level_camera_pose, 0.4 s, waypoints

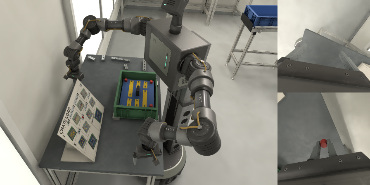R -416 1040 1164, 0 100 0, -95 0 31, 22. L 87 984 528, 0 100 0, -99 0 -16, 110. Base. Camera 1096, 3 68 73, 100 -5 0
R396760541500600500405500531022 L522746382500600500401500484110 B500500500

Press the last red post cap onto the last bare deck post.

R430748536500600500425500567001
